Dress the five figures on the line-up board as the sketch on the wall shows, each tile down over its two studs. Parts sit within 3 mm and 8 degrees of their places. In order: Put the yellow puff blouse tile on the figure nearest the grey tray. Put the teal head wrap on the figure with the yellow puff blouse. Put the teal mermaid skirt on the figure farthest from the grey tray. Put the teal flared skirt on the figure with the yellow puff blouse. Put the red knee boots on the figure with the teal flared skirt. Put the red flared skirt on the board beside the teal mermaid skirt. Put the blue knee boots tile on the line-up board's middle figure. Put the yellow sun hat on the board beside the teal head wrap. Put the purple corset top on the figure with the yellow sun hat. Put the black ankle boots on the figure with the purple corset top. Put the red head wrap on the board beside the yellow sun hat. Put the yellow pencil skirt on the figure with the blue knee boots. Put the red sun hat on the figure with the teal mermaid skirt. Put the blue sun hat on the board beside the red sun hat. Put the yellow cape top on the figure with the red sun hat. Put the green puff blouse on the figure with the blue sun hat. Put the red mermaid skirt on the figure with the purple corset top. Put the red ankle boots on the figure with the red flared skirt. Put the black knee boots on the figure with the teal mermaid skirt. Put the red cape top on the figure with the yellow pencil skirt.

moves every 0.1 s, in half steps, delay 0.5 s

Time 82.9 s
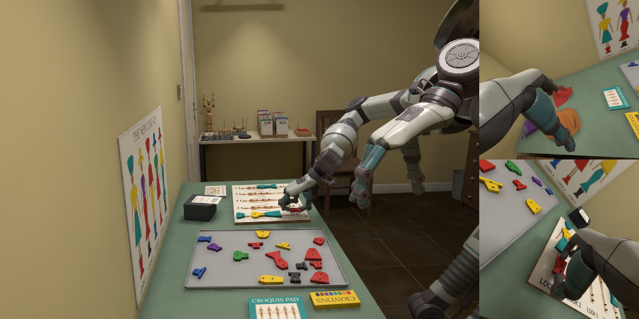C515 R553654601496597524400496497023t524529633i525588635m509555582e642562682 L568562411497600499593503536119t522514652i530370654m506370654e677532343

R500512500
R502510499
hold
Ri501495499m500500499
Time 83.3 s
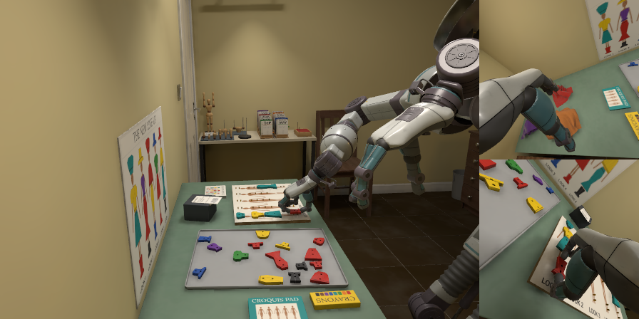C515 R553656601496597524400496497023t524529633i525588635m509555582e642563681 L568562411497600499593503536119t522514652i530370654m506370654e677532343

Rt501504500i501494499m500500498
hold
Rt501505499i501493498m500500498
hold
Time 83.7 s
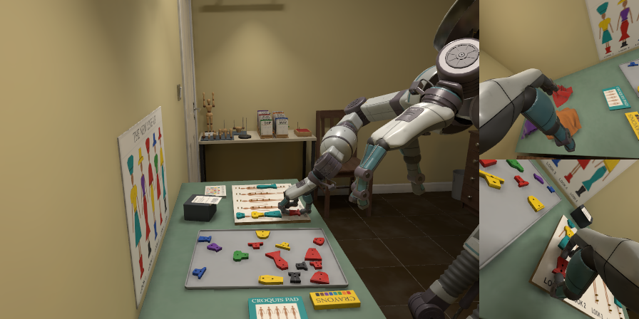C515 R553658601496597524400496497023t524529633i525589635m509555582e641564681 L568562410497600499593503536119t522514652i530370654m506370654e677532343

hold
R501504502
hold
hold
R502502499
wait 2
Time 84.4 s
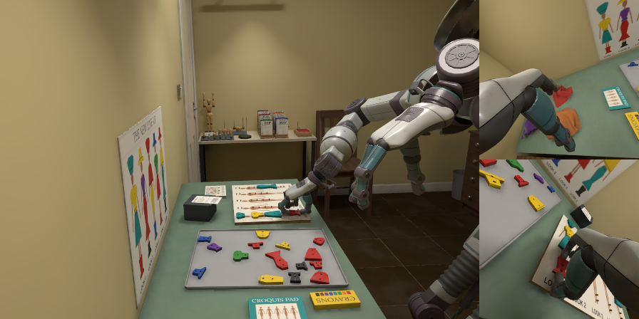C515 R553658601496597524400496497022t524530633i525589635m509556579e641564681 L568562411497600499593503536119t522514652i530370654m506370654e677532343

R502492499
R502484499
R502478499
R500480500
R500484500t500504499i500496499m500500499
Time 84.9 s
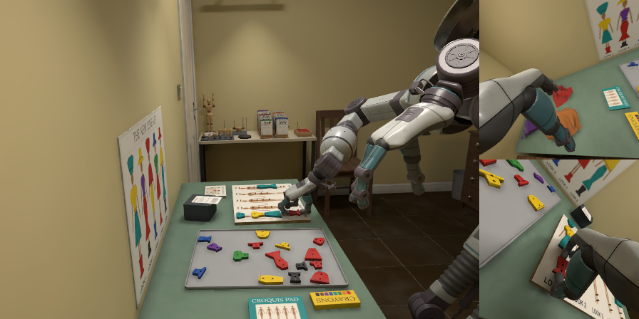C515 R553658602496597524400496497022t524530633i525589635m509556579e641564681 L568562411497600499593503536119t522514652i530370654m506370654e677532343

R498490501t500502500i500498500m500500501
Rm500500502
Rt500502499m500500503
Rt500503499i501497500
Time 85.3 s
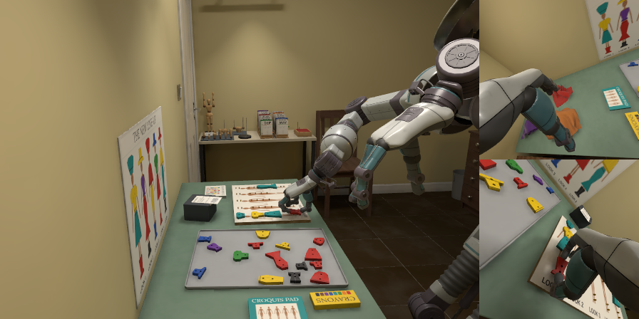C515 R553655601496597523400496497022t524529633i525588635m509556579e642563681 L568562411497600499593503536119t522514652i530370654m506370654e677532343

hold
hold
R500498500496498499500
R501498502489498500500
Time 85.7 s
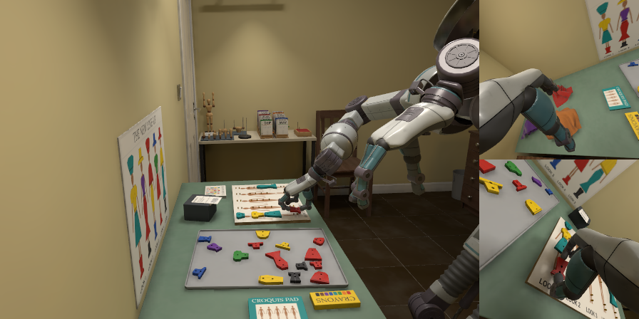C515 R553653601496597524400496497022t524529634i525588635m509555580e642562682 L568562411497600499593503536119t522514652i530370654m506370654e677532343

R501498504480498499500
R501500504472498499500
R499498504468498499500i500497499m500499501
R499498503468498499500t500504499i500496499m500499500
